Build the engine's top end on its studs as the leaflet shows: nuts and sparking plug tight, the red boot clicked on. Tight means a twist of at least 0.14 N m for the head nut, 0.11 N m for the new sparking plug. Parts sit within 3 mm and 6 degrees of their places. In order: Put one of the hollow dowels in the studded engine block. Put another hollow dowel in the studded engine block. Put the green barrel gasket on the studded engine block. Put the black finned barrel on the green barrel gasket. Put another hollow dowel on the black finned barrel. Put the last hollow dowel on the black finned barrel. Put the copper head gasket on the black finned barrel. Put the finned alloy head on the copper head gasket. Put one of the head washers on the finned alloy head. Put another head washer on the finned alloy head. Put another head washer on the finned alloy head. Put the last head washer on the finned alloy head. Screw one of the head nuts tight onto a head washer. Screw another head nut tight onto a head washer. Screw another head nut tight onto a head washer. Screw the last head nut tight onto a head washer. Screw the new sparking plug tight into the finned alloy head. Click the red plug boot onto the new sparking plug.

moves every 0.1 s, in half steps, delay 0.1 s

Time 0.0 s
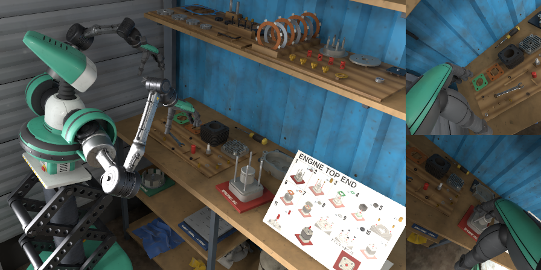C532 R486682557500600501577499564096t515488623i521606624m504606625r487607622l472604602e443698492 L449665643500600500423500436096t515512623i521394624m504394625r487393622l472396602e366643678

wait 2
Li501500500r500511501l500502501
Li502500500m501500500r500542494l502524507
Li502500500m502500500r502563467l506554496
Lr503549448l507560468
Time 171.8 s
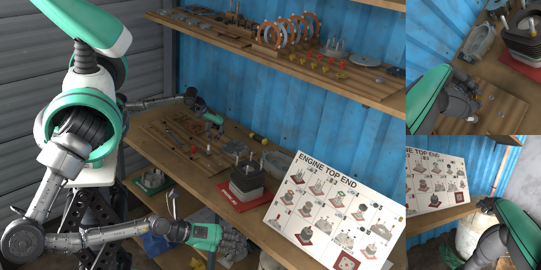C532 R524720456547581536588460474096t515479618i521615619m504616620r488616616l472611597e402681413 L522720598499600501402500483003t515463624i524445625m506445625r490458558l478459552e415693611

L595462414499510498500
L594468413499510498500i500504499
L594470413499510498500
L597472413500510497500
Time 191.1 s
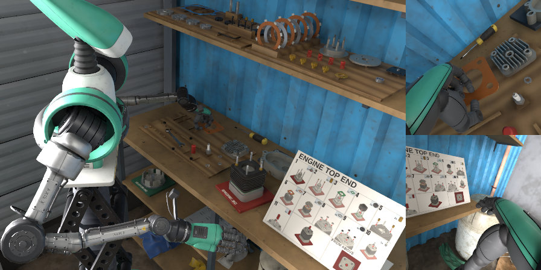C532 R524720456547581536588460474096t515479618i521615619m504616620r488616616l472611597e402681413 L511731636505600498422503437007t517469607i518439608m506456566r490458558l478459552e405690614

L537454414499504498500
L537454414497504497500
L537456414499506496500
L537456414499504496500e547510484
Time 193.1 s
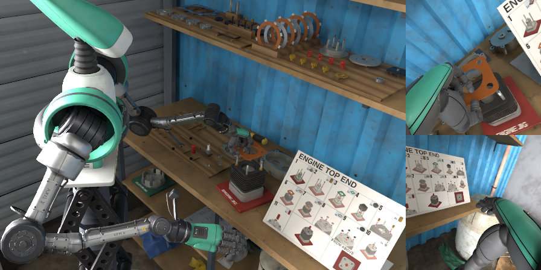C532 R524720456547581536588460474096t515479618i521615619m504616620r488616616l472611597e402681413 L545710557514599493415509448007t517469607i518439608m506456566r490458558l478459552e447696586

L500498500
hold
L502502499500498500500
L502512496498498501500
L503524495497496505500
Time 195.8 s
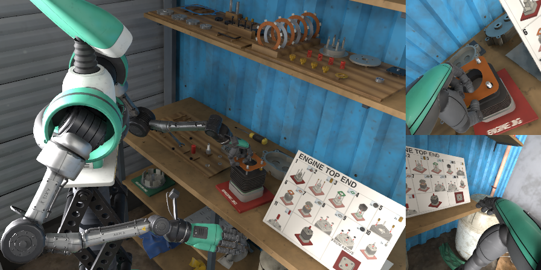C532 R524720456547581536588460474096t515479618i521615619m504616620r488616616l472611597e402681413 L546723556512599490416505447007t518469607i518439608m506456566r490458558l478459552e445697586

Lt500502500i500499500
L500498500t500503501i500498500
Lt500503500i500497500
Lt499505500i499493500m500500501r500500501l500501501
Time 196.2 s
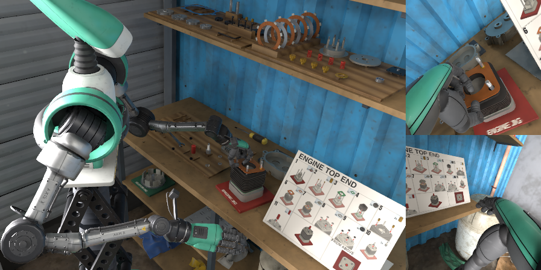C532 R524720456547581536588460474096t515479618i521615619m504616620r488616616l472611597e402681413 L546723556512599490416505446011t517472607i518437608m506456566r490458558l478459552e445697586

Lt500503499m500501505r500501504l501502503
Li499497499m500500506l500501502
Lm500500506r500500504l500500502
Lr500499503l500500502
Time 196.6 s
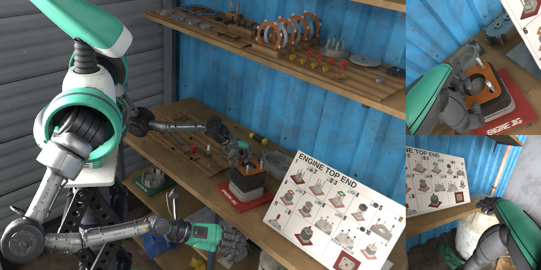C532 R524720456547581536588460474096t515479618i521615619m504616620r488616616l472611597e402681413 L546723556512599490416505446016t517475606i517432608m506456571r490459561l478460555e445697586

Lm500500502r500500502
Lm500500501r500500502l500500502
hold
Lm500500501r500500502l500500502
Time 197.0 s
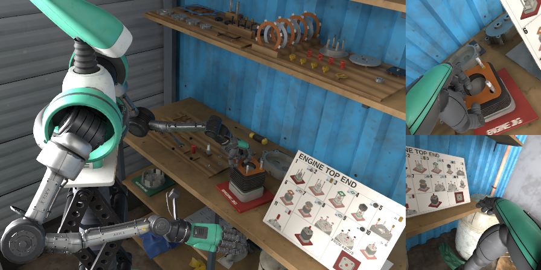C532 R524720456547581536588460474096t515479618i521615619m504616620r488616616l472611597e402681413 L546723556512599490416505446016t517475606i517432608m506456574r490459564l478460557e445697586

Lr500501502
hold
Ll501501501
L500496500r499501501
L500474500
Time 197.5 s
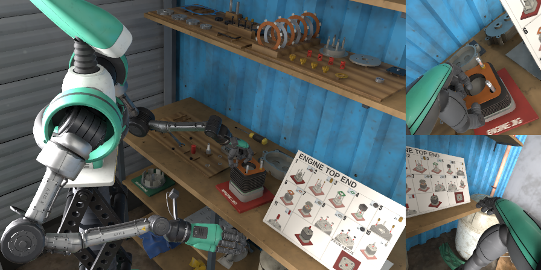C532 R524720456547581536588460474096t515479618i521615619m504616620r488616616l472611597e402681413 L545723556512599491416505446016t517475606i517432608m506456574r490460566l479461559e445697586

L502452499
L500462500r500499500
L500484500
hold
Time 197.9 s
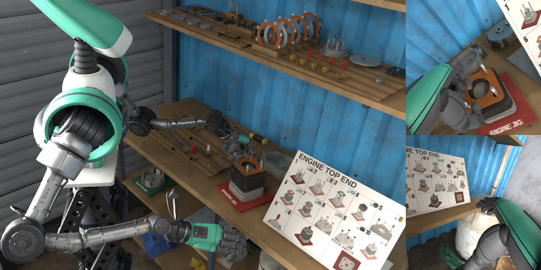C532 R524720456547581536588460474096t515479618i521615619m504616620r488616616l472611597e402681413 L546716556512599491416505447016t517475606i517432608m506456574r490460567l479461560e447696586

Lr500500499
L499500498t500503500i500497500
L490500495504500499500t498508501i499491500
L478502493509500498500t497512506i498487506
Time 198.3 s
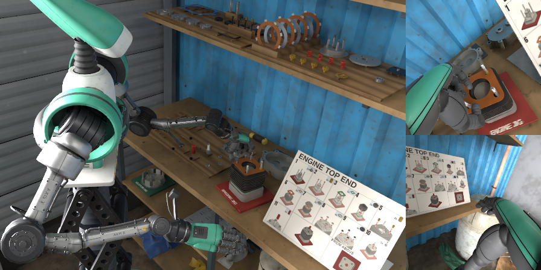C532 R524720456547581536588460474096t515479618i521615619m504616620r488616616l472611597e402681413 L545716555512599491416505447019t517477606i517430608m506456574r490460566l479461560e447696586

L463510487517502496500t498514513i498484515
L450518482522502495500t499515516i499483516
L449524480522502492500t502512511
L455528484519502494500t502508505e471508512
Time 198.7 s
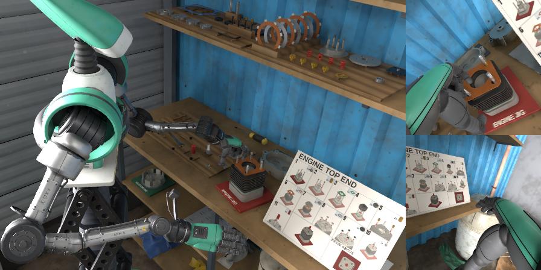C532 R524720456547581536588460474096t515479618i521615619m504616620r488616616l472611597e402681413 L537718553515599503416515448049t515495622i515407624m506456574r490460566l479461560e442698587

L473526489513502497500t501503501
L489520496t500502500
L497512500t498501500
hold
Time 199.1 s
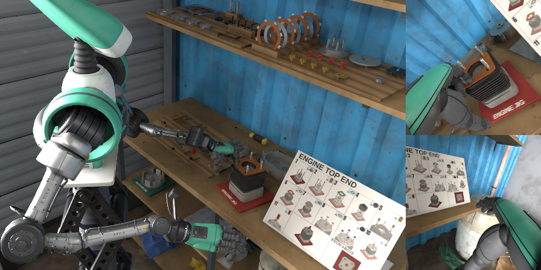C532 R524720456547581536588460474096t515479618i521615619m504616620r488616616l472611597e402681413 L532723551518598510416521451055t516501625i515406626m506456574r490460566l479461560e438699588

Lt499500500
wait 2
L503500500
L504500502
hold
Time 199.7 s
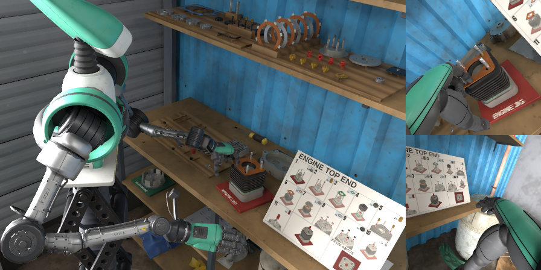C532 R524720456547581536588460474096t515479618i521615619m504616620r488616616l472611597e402681413 L532724551518598510415521451055t515501625i515406626m506456574r490460566l479461560e438699588

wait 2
L500502500
L500504500
L500506500
L500506500
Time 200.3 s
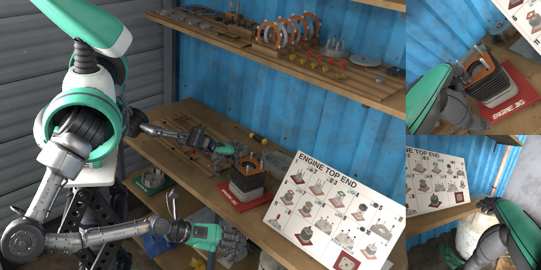C532 R524720456547581536588460474096t515479618i521615619m504616620r488616616l472611597e402681413 L533724552518598510416521451055t515501625i515406626m506456574r490460566l479461560e438699588

L500508500
L498508501
L500498500
L501498502
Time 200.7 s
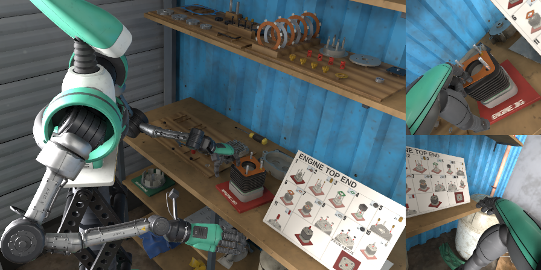C532 R524720456547581536588460474096t515479618i521615619m504616620r488616616l472611597e402681413 L533725551519598510416521451055t515501625i515405625m506456574r490460566l479461560e437699588

hold
Li500501500
hold
hold
L499500498
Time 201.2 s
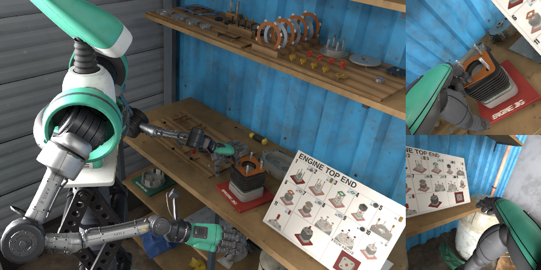C532 R524720456547581536588460474096t515479618i521615619m504616620r488616616l472611597e402681413 L533724552518598510416521451055t515501625i515405625m506456574r490460566l479461560e438699588

L499502496
L498502494i500501500
L498500494
L499498496i501502500
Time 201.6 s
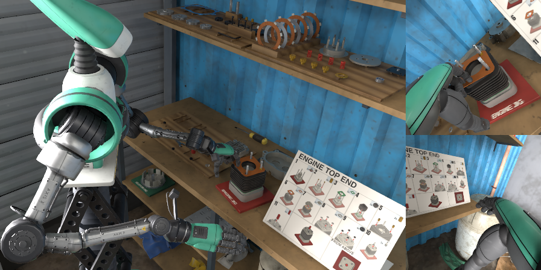C532 R524720456547581536588460474096t515479618i521615619m504616620r488616616l472611597e402681413 L533725551518598510416521451055t515501625i515405625m506456574r490460566l479461560e438699588

L498494494
L491486492i501502500
L484482490i499500500
L489490493500500503500i499499500
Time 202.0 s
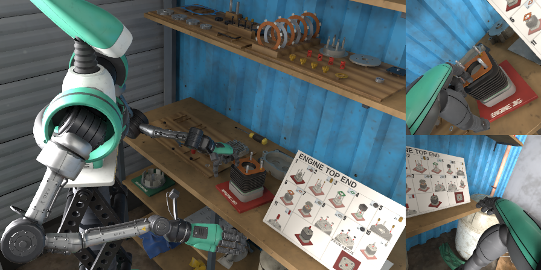C532 R524720456547581536588460474096t515479618i521615619m504616620r488616616l472611597e402681413 L531722549518598510416521451054t515501625i515407625m506456574r490460566l479461560e437700587

L506496498498500507500
L526494506492500515500
L540488510485500523500
L540484510487500522500e550480491
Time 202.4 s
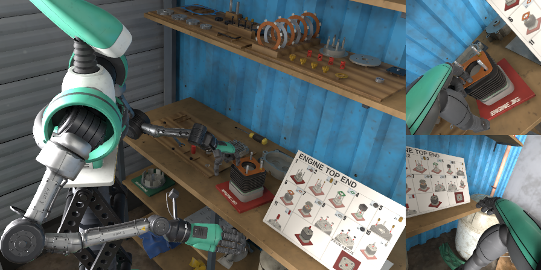C532 R524720456547581536588460474096t515479618i521615619m504616620r488616616l472611597e402681413 L533721549510599507414512450055t515501625i515406625m506456574r490460566l479461560e440699585

L531484505490500516500e544480499
L514488504495500510500e525486502
hold
hold
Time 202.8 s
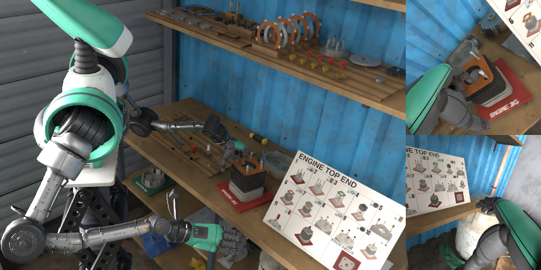C532 R525720456547581536588460474096t515479618i521615619m504616620r488616616l472611597e402681413 L538719550499600500413500450055t515501625i515406625m506456574r490460566l479461560e448696584

L500500500
L500500500
L496498501503500495500
L488498502505500490500
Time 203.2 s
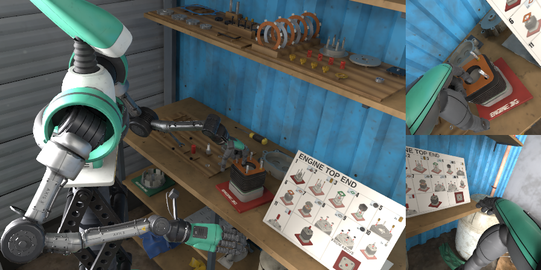C532 R525720456547581536588460474096t515479618i521615619m504616620r488616616l472611597e402681413 L538719550501600501413502450055t515501625i515406625m506456574r490460566l479461560e448696584

L480504501508500485500
L474512501511500482500
L476514499510500481500
L479518500509500482500
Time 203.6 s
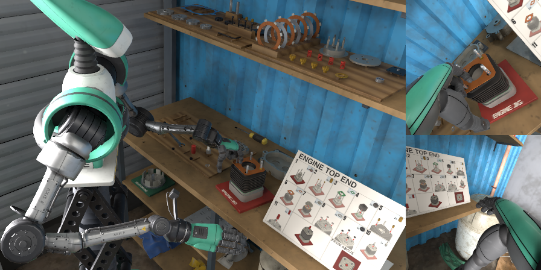C532 R524720456547581536588460474096t515479618i521615619m504616620r488616616l472611597e402681413 L534720551511599507414513450055t515501625i515406625m506456574r490460566l479461560e443697587

L486518499507500489500
L493516501
hold
L501504502500500500500
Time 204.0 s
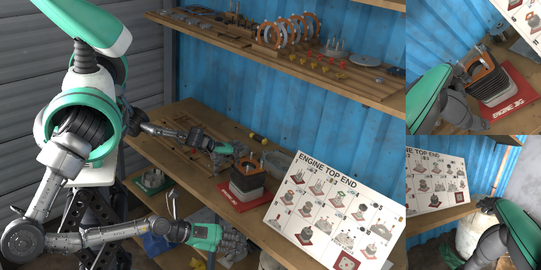C532 R524720456547581536588460474096t515479618i521615619m504616620r488616616l472611597e402681413 L532723551518598511415521451055t515501625i515406625m506456574r490460566l479461560e438699589

hold
hold
L501498502
hold
L503498503
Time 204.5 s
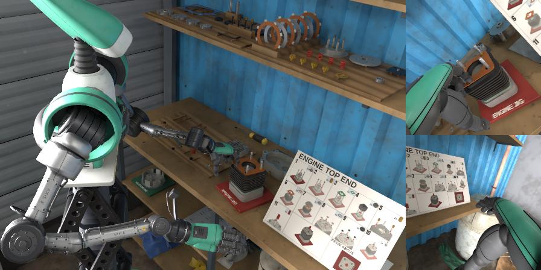C532 R524720456547581536588460474096t515479618i521615619m504616620r488616616l472611597e402681413 L532724551518598511415521451055t515501625i515406625m506456574r490460566l479461560e438699589

L503498503
hold
hold
hold
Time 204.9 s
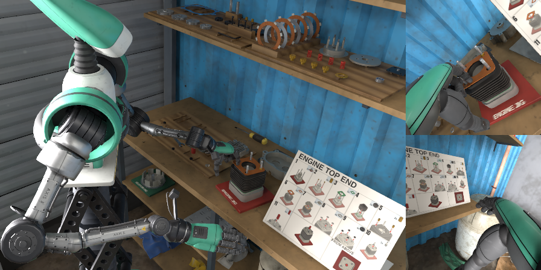C532 R524720456547581536588460474096t515479618i521615619m504616620r488616616l472611597e402681413 L533723552518598511416521451055t515501625i515406625m506456574r490460566l479461560e438699589

L500502500
L500504500
L500506500
L500506500
L500506500
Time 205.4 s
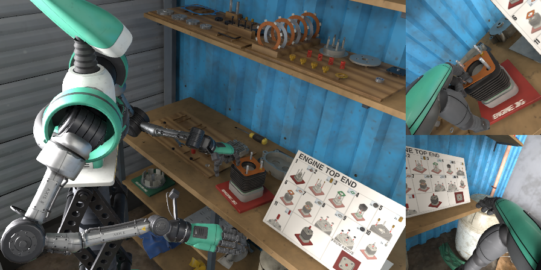C532 R524720456547581536588460474096t515479618i521615619m504616620r488616616l472611597e402681413 L533724552518598511415521451055t515501625i515406625m506456574r490460566l479461560e438699589

L500508500
hold
L500498500
Li501501501
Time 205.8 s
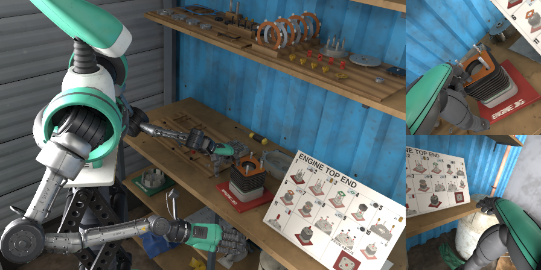C532 R524720456547581536588460474096t515479618i521615619m504616620r488616616l472611597e402681413 L533725551518598511416521451055t515501625i514405625m506456574r490460566l479461560e438699589

hold
hold
Li501501500
hold
hold
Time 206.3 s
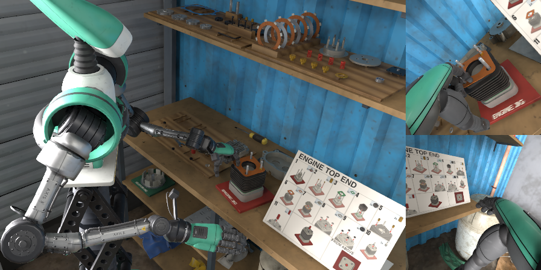C532 R524720456547581536588460474096t515479618i521615619m504616620r488616616l472611597e402681413 L533724552518598511416521451055t515501625i516406626m506456574r490460566l479461560e438699589

L500502503i500501500
L501502504
L502502506
L502500506
L501496507
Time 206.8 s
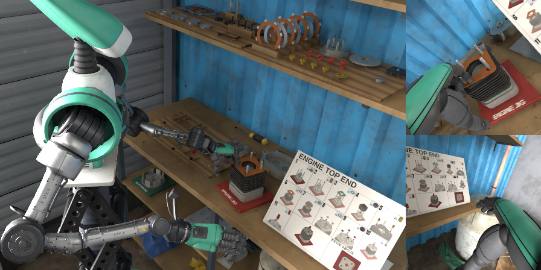C532 R524720456547581536588460474096t515479618i521615619m504616620r488616616l472611597e402681413 L533724552518598511416521451055t515501625i516406625m506456574r490460566l479461560e438699589

L496490501
L486484493i499500500
L485486489498498501500
L496494493495498504500
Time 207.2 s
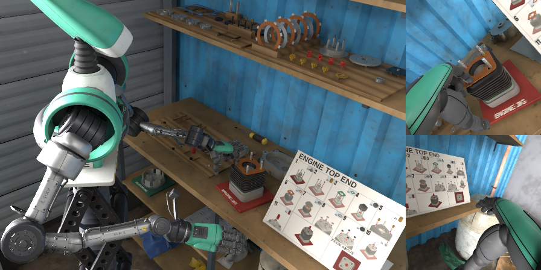C532 R525720456547581536588460474096t515479618i521615619m504616620r488616616l472611597e402681413 L531722552518598511416521451055t515501625i515406625m506456574r490460566l479461560e438699590

L516498497492500512500
L533492498488500520500
L540484498487500522500
L534482497488500520500e551480489
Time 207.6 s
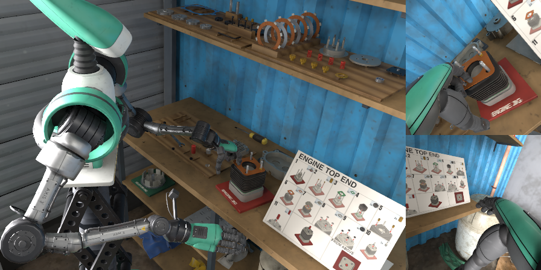C532 R524720456547581536588460474096t515479618i521615619m504616620r488616616l472611597e402681413 L535721551508600504414509449055t515501625i515406625m506456574r490460566l479461560e442698587

L520486499493500514500e537482500
L507492499497500505500
hold
hold
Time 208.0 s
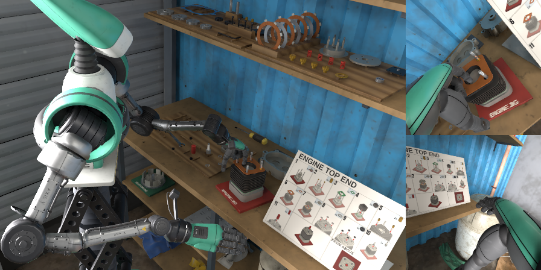C532 R524720456547581536588460474096t515479618i521615619m504616620r488616616l472611597e402681413 L538719550500600500414500449055t515501625i515406625m506456574r490460566l479461560e449695585

hold
hold
hold
hold
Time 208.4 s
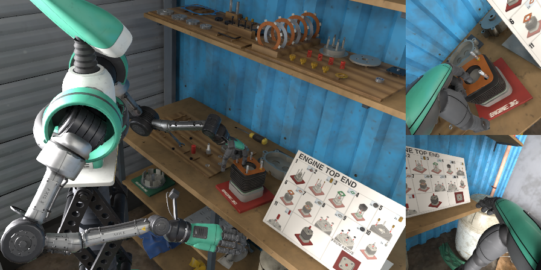C532 R524720456547581536588460474096t515479618i521615619m504616620r488616616l472611597e402681413 L538719550500600500414500449055t515501625i515406625m506456574r490460566l479461560e449695585

hold
hold
L496498501502500496500
L488498502505500490500
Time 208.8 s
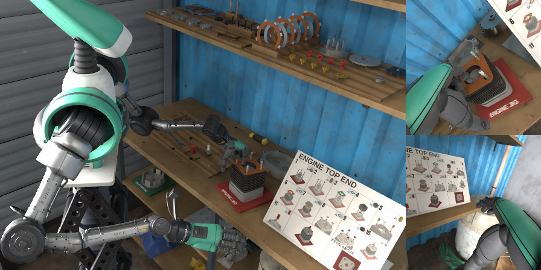C532 R524720456547581536588460474096t515479618i521615619m504616620r488616616l472611597e402681413 L538719550501600500414501449055t515501625i515406625m506456574r490460566l479461560e449695585

L481502503508500485500
L479508503511500482500
L477514504511500482500
L479516502510500484500
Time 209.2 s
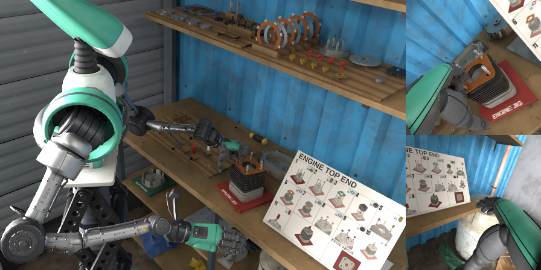C532 R524720456547581536588460474096t515479618i521615619m504616620r488616616l472611597e402681413 L535720551511599506415513450055t515501625i515406625m506456574r490460566l479461560e444697588

L487518500507500489500
L494516500503500495500
hold
hold
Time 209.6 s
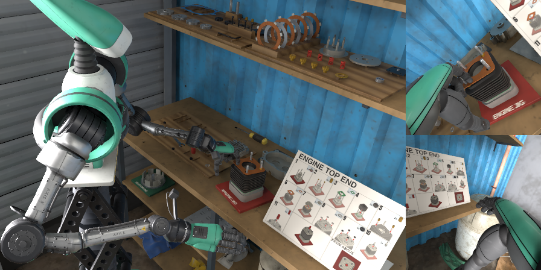C532 R524720456547581536588460474096t515479618i521615619m504616620r488616616l472611597e402681413 L533723551518598510416521450055t515501625i515406625m506456574r490460566l479461560e440698590

hold
L501500502
L503498503
L504498505
hold
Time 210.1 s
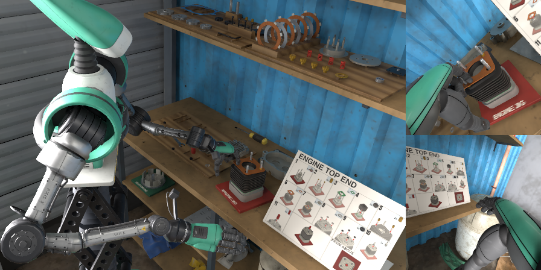C532 R524720456547581536588460474096t515479618i521615619m504616620r488616616l472611597e402681413 L533723552518598510416521450055t515501625i515406625m506456574r490460566l479461560e439698590

L503500500
hold
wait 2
L498500501
L498504501
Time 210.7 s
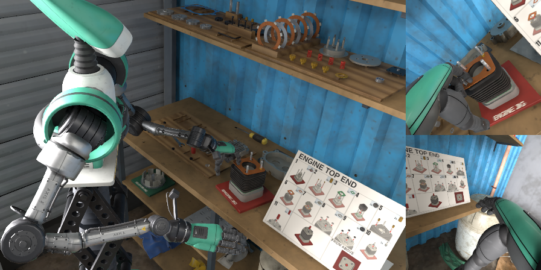C532 R524720456547581536588460474096t515479618i521615619m504616620r488616616l472611597e402681413 L533723552518598510416521450055t515501625i515406625m506456574r490460566l479461560e440698590

L501506502
L500508500
L500506500
L500508500
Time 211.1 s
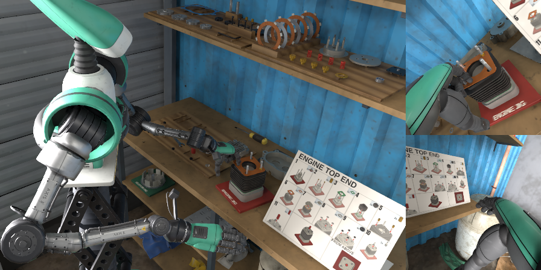C532 R524720456547581536588460474096t515479618i521615619m504616620r488616616l472611597e402681413 L533724552518598510416521450055t515501625i515406625m506456574r490460566l479461560e439698590

hold
L500500500i501500500
hold
hold
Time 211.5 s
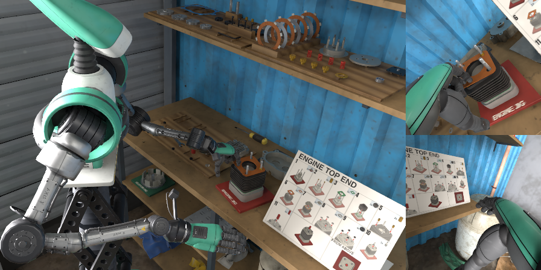C532 R524720456547581536588460474096t515479618i521615619m504616620r488616616l472611597e402681413 L533724552518598511416521450055t515501625i515405625m506456574r490460566l479461560e439698590

hold
hold
hold
L500500503
L501500504
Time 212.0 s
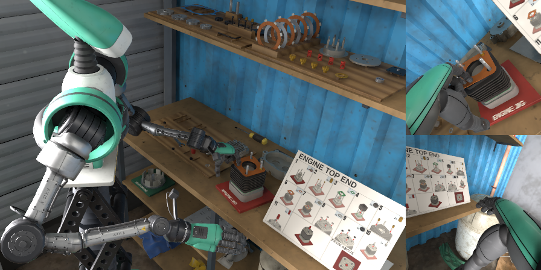C532 R524720456547581536588460474096t515479618i521615619m504616620r488616616l472611597e402681413 L533724552518598511416521450055t515501625i515405625m506456574r490460566l479461560e439698590

L502502506
L502500506
L501498507
L498494504i499500500
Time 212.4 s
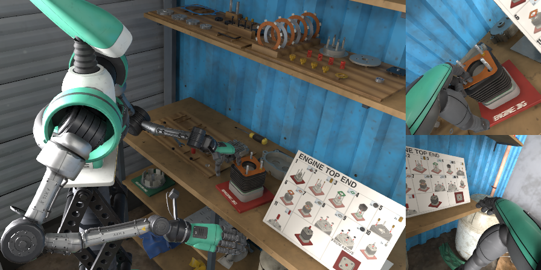C532 R524720456547581536588460474096t515479618i521615619m504616620r488616616l472611597e402681413 L534724553518598511416521450055t515501625i516406625m506456574r490460566l479461560e439698591

L492488496
L485482489498502501500
L498486488495502507500
L518492493492500515500
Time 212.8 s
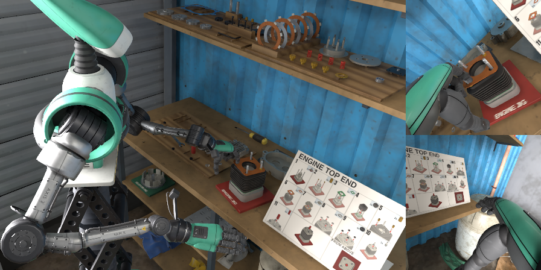C532 R524720456547581536588460474096t515479618i521615619m504616620r488616616l472611597e402681413 L532722552517598510415520451055t515501625i515406625m506456574r490460566l479461560e439698591

L535488494487500524500
L539480493484500527500
L527484495489500518500
hold
